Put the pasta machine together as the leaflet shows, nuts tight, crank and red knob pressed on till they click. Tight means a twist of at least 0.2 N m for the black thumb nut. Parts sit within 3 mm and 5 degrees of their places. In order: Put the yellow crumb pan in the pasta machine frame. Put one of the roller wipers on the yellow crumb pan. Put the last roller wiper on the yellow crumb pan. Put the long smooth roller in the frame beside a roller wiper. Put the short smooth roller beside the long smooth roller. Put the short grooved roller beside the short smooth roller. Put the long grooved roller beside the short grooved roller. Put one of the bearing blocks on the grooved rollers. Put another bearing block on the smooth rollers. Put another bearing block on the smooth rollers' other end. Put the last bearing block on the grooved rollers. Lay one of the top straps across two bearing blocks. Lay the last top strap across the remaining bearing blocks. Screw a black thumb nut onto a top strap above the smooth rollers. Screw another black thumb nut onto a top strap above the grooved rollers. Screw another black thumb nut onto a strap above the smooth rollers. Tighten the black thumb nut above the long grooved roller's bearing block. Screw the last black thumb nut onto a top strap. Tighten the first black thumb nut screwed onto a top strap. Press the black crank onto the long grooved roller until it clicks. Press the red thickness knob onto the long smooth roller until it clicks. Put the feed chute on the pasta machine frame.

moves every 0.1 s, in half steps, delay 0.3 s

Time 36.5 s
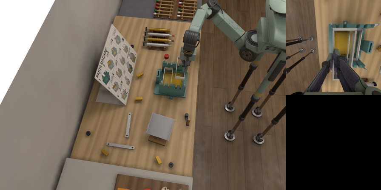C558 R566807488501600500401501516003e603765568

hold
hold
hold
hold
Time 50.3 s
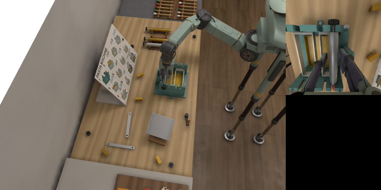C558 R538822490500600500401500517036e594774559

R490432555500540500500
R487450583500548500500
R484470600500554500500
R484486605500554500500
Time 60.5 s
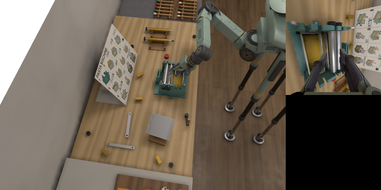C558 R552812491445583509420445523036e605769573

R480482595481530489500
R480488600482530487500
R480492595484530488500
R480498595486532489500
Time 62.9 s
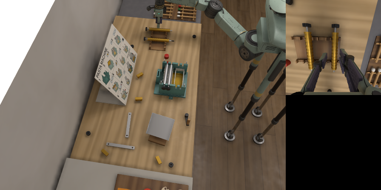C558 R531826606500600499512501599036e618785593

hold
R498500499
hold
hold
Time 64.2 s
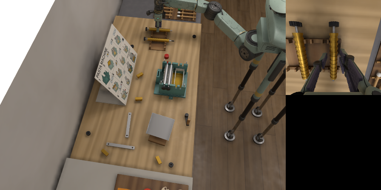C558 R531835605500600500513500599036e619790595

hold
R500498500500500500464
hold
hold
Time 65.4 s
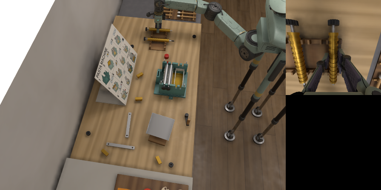C558 R531837605500600500513500599024e619790595

R501456494500498500500
R506442471500488500500
R512442444500478500500
R518448420500470500500
R520456405500464500500e516464500
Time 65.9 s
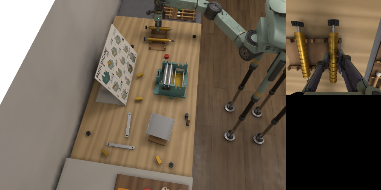C558 R531830603500600500509500600024e619787594

R521460398500462500500e511464497
R522460401499464497500e502472492
R521460398498462499500e499474490
R521460398498462499500e492478486
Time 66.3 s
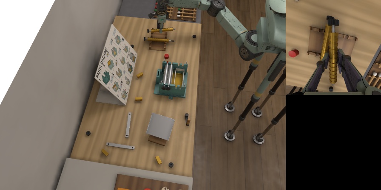C558 R535820584499600501484499599024e623780595

R521460398498464499500
R521460396498464499500
R522460397498462499500
R522462397500462500500
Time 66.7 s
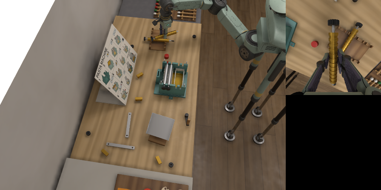C558 R540811562499600500458500591024e622775592

R521466396500462500500
R521474398498462499500
R522482397498462499500
R523486392500462500500
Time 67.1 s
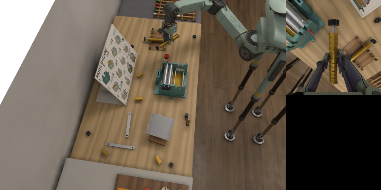C558 R544803540499600500434499575024e617771586

R522494390500462500500
R522502394500462500500
R523510392498460499500
R521516398498462499500
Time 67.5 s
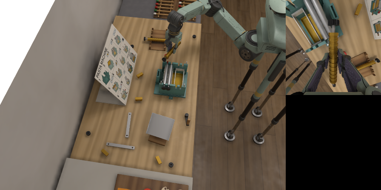C558 R549801517500600500416499554024e609769578

R522526401498464499500
R517534413500468500500
R512542444500478500500
R505544475500488500500
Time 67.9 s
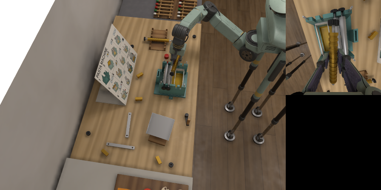C558 R554805494500600500404500527024e600770567

R500530496
hold
hold
hold
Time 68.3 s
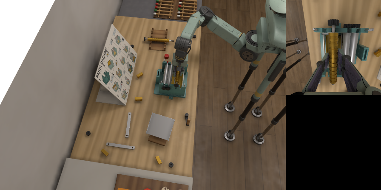C558 R556813486500600500401500516024e596773564

hold
R500498500
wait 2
R500500500
R500502500
R500508500
R500514500
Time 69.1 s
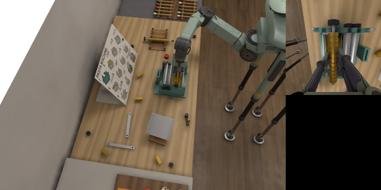C558 R556813486500600500401500516024e596774564

R500522500
R500526500
R500528500
R502526501
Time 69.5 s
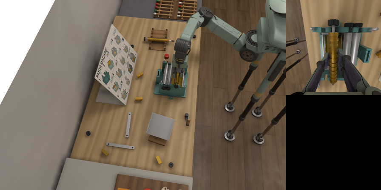C558 R555817486500600500401500516024e596775564

R500520500
R500514500
hold
hold
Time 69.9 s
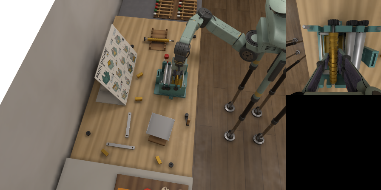C558 R555822487500600500401500516024e596778565

hold
R500500500499500502512
hold
hold
hold
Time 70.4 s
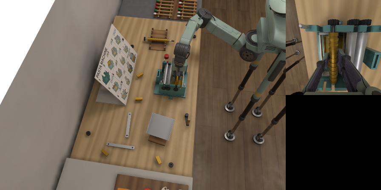C558 R555823486500600500401500516024e596778566

hold
hold
hold
hold
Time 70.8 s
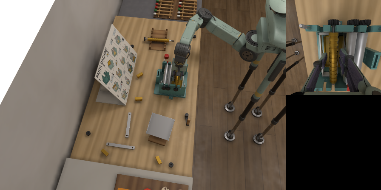C558 R556823486499600500401499516036e596778566

R500476500501502498500
R501450503500506500500
R496428514500516500500
R490422536500528500500
R480434565500538500500
R474454590500544500500
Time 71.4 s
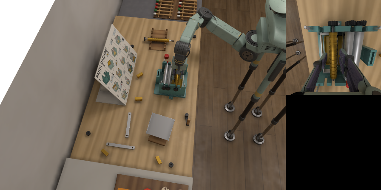C558 R556816487499600500402499520036e597774565

R469472603500546500500e535494547
R470486604500546500500
R468498607501546498500
R469504605501546498500
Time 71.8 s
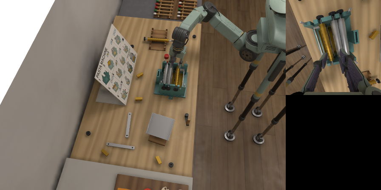C558 R551803502499600500412500547036e604769572

R468512607500546500500
R468518604502546501500
R469526603502544501500
R470528601502544501500
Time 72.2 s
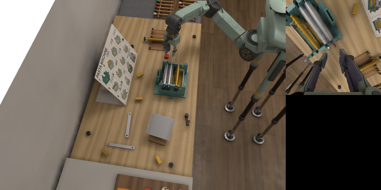C558 R544803525500600499433501575036e612769581

R470530601500544500500
R469532603500546500500
R470534601502544501500
R471532599502544501500
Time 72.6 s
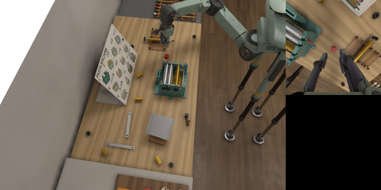C558 R537809548500600500462500593036e616772587

R472532597502542501500
R473538588502540501500
R481546559502528501500
R491548527502514501500
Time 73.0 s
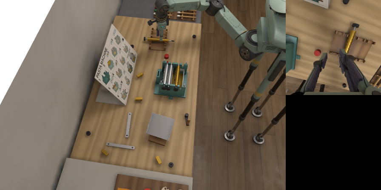C558 R531816570500600499495501600036e617776589

R498532508
hold
R499500497
hold
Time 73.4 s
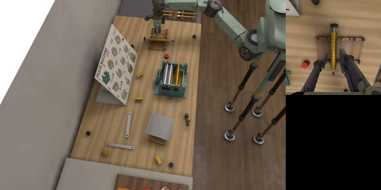C558 R528825581500600500513500599036e616780590

hold
R498516499
R498532499
R500540500
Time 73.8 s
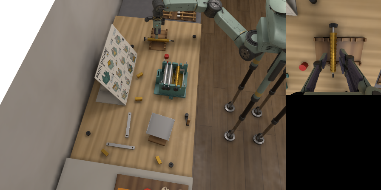C558 R528826581500600500513500599036e616780590

R500536500
R500526500
R500518500
R500510500
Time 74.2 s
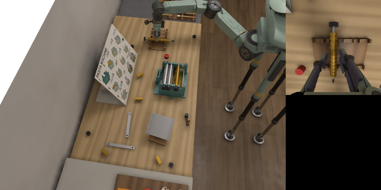C558 R527833581500600500513500599036e616784591

R500504500
hold
R500500500500500500464
hold
